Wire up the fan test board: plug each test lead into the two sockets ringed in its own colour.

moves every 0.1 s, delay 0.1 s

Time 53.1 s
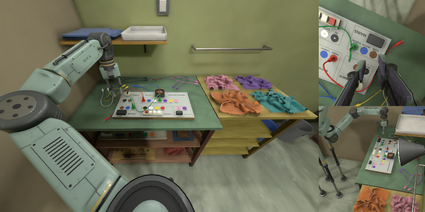C543 R440592375504600493411500455026e426550292

R488508490501463501500
R488509490501463501500
R488510490501463501500
R488510489501462501500
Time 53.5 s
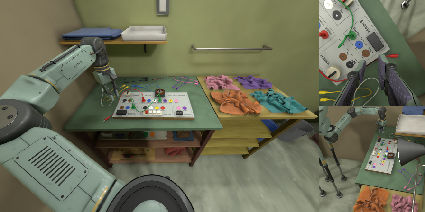C543 R435596371505600498446500416026e422551285

R489511489500463501500e494495482
R489512489500463501500e496493483
R488513489500463502500e496495484
R488514489500462502500e492508486
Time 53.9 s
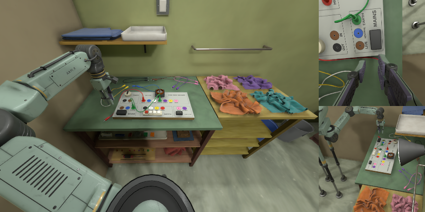C543 R430601366503600500497500400026e419549278

R489515489500463501500e491511488
R489517489499463501500e494506488
R489517489499464501500e497500489
R489517491499465501500e498499491
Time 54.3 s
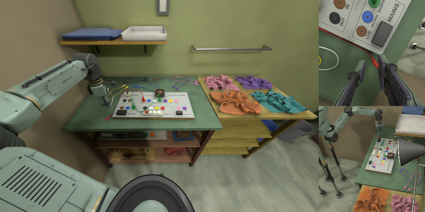C543 R425607362501600501548500412026e416552272

R491517492499470501500e498500493
R492517494499476501500e498501495
R495516496500484500500
R497514498500490500500
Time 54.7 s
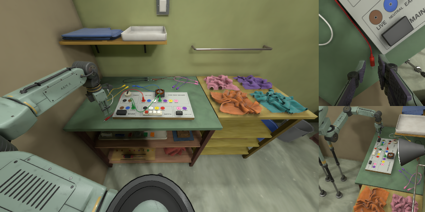C543 R421615359499600500580500440026e415553268

R499509499500495500500
hold
hold
hold
R499501500500500500492
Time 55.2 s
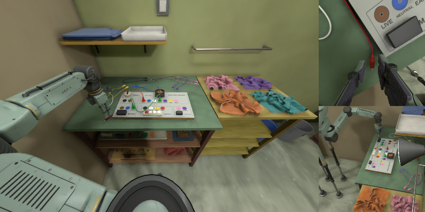C543 R421618358499600500583500444026e415554268

R499503500
R500505500
R500506500
R500506500
